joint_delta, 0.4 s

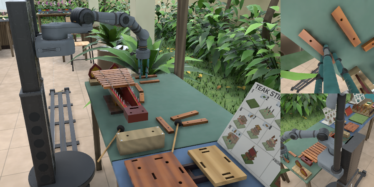R joints 0 -28 89 41 -16 58 13, 646 229 21, 0 0 -100, 0 -100 0, 41. Torso joints 855. Base. Camera 83 -1492 614, 28 88 -38, 95 -30 0

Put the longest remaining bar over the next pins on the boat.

R504495493506500500501489 B500500500
